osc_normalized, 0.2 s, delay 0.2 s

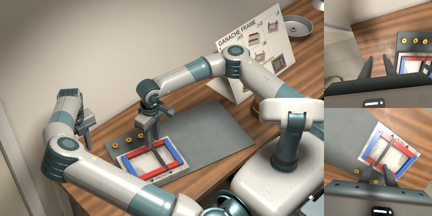R 606 3 93, 1 0 -100, -19 98 0, 38. L 717 240 136, 0 0 -100, -10 -100 0, 38. Base. Camera -298 698 1413, 54 -45 -71, -67 -75 -3

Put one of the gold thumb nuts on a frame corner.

[0.200, -0.041, -0.072, -0.004, 0.009, 0.479, 0.40, 0.000, 0.000, 0.000, 0.000, 0.000, 0.000, 0.41, 0.000, 0.000, 0.000]
